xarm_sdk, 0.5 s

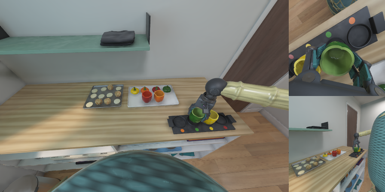R 539 -255 908, 0 0 -100, 51 86 0, 75. Base. Head 11 45. Camera 130 14 1437, 69 13 -71, 19 -98 0
arm.set_servo_cartesian([539.1, -254.9, 908.4, -179.9, 0.0, 149.1])
arm.set_gripper_position(571)
base.move(0.0, 0.0, 0.0)
head.move(10.8, 45.4)

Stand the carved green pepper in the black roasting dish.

arm.set_servo_cartesian([537.7, -255.2, 891.4, -179.9, 0.0, 150.0])
arm.set_gripper_position(529)
